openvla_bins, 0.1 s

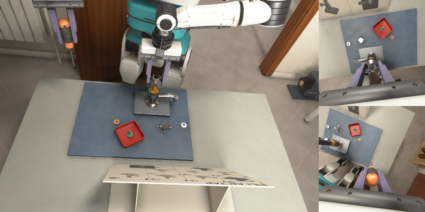R -293 -218 747, -12 60 79, -97 11 -23, 32. L -13 -100 873, -12 60 79, -99 -6 -11, 46. Base. Camera 811, 12 -59 -79

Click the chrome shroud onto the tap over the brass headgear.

128 128 128 128 128 128 1 128 131 132 128 128 128 72 128 128 128
